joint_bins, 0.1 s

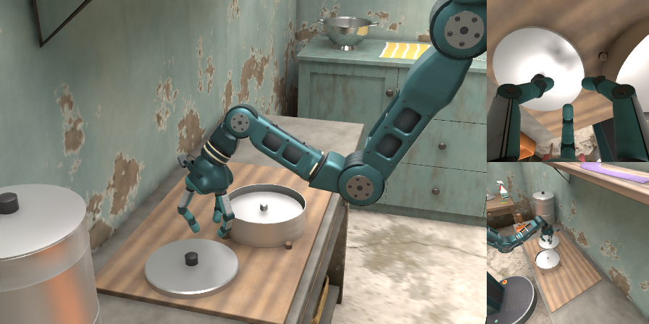R joints -20 19 100 17 -83 156, 493 188 100, 0 0 -100, -67 -74 0, 49, tips 0 -33 152, 28 16 152, -28 16 153. Torso joints 670. Base. Camera -213 1035 758, 53 -73 -42, -81 -59 -1

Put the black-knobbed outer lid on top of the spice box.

122 132 119 124 134 132 85 128 128 128 128 128 128 128 128 128 128 128 128 128
